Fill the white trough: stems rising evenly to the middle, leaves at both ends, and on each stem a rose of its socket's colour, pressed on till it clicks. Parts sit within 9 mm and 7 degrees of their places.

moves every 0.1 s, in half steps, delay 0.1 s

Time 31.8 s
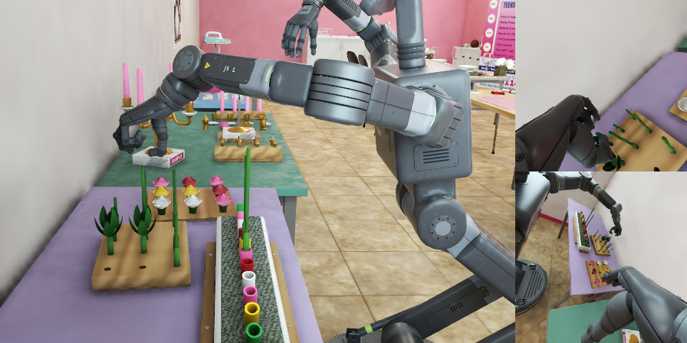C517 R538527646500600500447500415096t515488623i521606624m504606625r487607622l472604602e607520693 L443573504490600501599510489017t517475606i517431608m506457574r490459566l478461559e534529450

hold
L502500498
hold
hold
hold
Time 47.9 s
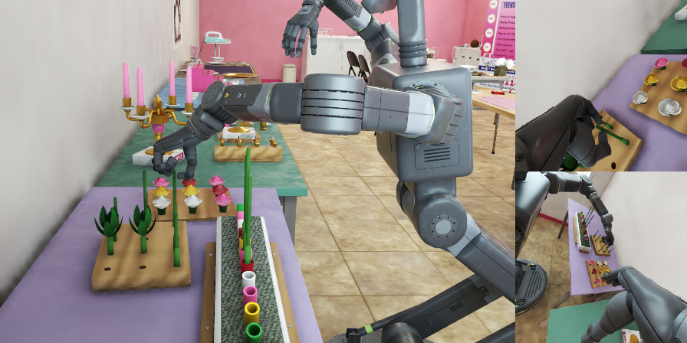C517 R538527646500600500447500415096t515488623i521606624m504606625r487607622l472604602e607520693 L457590523490600503596510473005t517469606i518441608m507457574r490459566l479461559e532534451

Lt500496500i501505500
Lt500496500i500505500
Li500504500
Lt500500499i500501499
Lt501498497i501503497m500500498r500500498l500500498
L500496498m500500497r500500497
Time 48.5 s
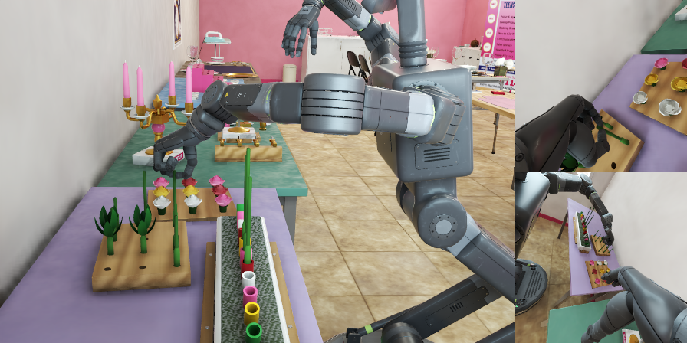C517 R538527646500600500447500415096t515488623i521606624m504606625r487607622l472604602e607520693 L457590523490600503596510473000t517465607i519446609m507457574r490459566l479461559e532534451

L500480500t501496498i501504498m500500497l501500497
L502460500t500497499m500500497r500500497
L504440497498502500500m500500497l500500498
L511428493496506498500m500500497r499500497l500500498e513466496
L524420485496512498500e526464489
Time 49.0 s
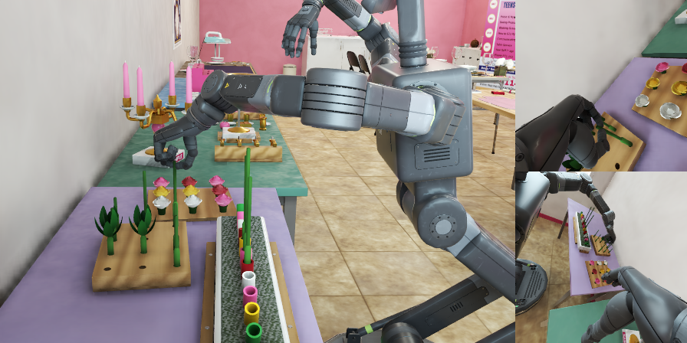C517 R538527646500600500447500415096t515488623i521606624m504606625r487607622l472604602e607520693 L457583522491600502596509472000t518465606i519447607m507457569r491460562l479461556e533531451

L542416473492518497500m500500497r500499497l500499498
L557416463490524497500
L570424457488530496500
L577434451486532496500m500499499r499499499l500499499
L581446448487532494500
